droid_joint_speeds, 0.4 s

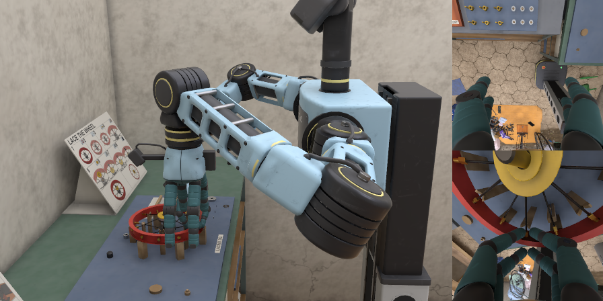R joints 102 49 -125 112 -74 51 -14, 397 -135 94, -11 31 -94, -43 -87 -23, 4, tips 18 -10 129, 19 10 130, -19 8 129, -19 -9 129. L joints 98 88 -70 127 -72 112 -47, 331 339 334, 0 0 -100, 0 -100 0, 112, tips 19 66 131, 19 -66 131, -19 -66 131, -19 66 131. Torso joints 751. Base. Camera 202 1058 683, 8 -95 -30, -100 -8 -2

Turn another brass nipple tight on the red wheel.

[-0.33, -1.34, -0.08, -1.48, 0.59, 1.36, 0.63, 0.93, 0.000, -0.003, 0.002, 0.000, 0.004, -0.001, 0.000, 0.011, 0.002, 0.000, -0.006, 0.002, 0.01, 0.00, 0.00, 0.01, 0.01, 0.00, 0.02, 0.00, 0.000, 0.000, 0.000, 0.000, 0.000, 0.000, 0.000, 0.000, 0.000, 0.000, 0.000, 0.000, 0.000, 0.000, 0.000, 0.000]
